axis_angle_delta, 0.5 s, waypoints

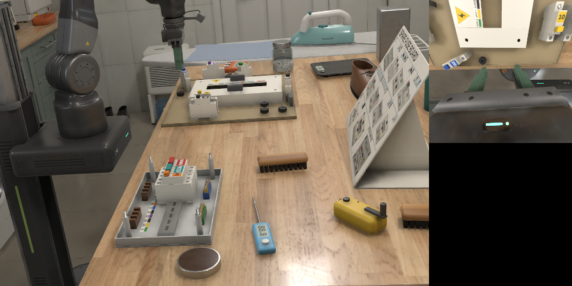R 329 253 1000, 0 -1 -100, 8 -100 1, 57. Base. Camera 652 -1546 1460, -12 92 -38, 99 9 -10

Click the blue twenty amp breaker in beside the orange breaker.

position: -1.3 14.0 -2.9; rotation: 0.02 0.01 1.00 18.2
base: 0.0 0.0 0.0
